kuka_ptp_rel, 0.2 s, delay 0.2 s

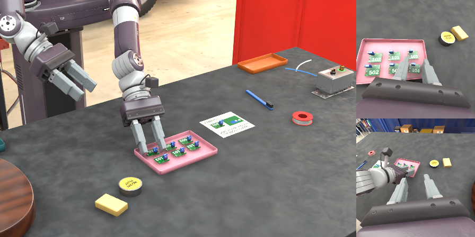R joints 27 13 64 67 99 43 44, 576 -286 1022, 76 36 -53, 42 -91 -1, 44. L joints -34 97 -1 20 -43 20 -128, 698 -180 882, 73 -22 -64, -28 -96 0, 36. Torso joints 763. Camera 1608 -882 1585, -67 57 -48, 64 77 2

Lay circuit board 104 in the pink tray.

L: PTP_REL {A1 -0.01, A2 -5.07, A3 4.16, A4 1.58, A5 -1.42, A6 -0.47, A7 1.51}
